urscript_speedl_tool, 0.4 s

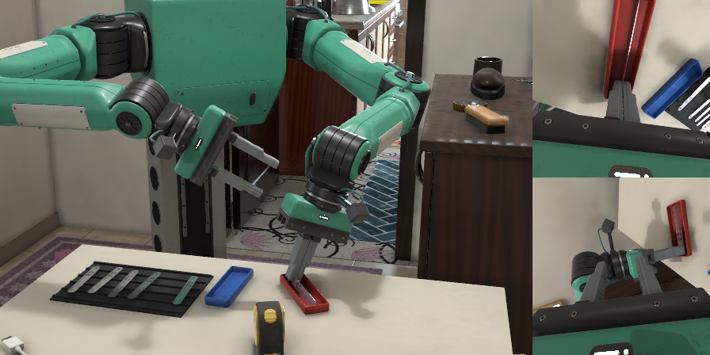R -8 320 1022, 87 49 -8, -49 87 -9, 40. L 43 494 1050, -35 93 -11, -89 -37 -28, 0. Camera 514, 0 30 95, 100 1 0

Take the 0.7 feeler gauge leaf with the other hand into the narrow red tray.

speedl(in_tool([0.000, 0.000, 0.000, 0.00, 0.00, 0.00]), a=5) # right
rq_move(162) # right
speedl(in_tool([0.001, 0.001, 0.001, 0.00, 0.00, 0.00]), a=5) # left
rq_move(239) # left
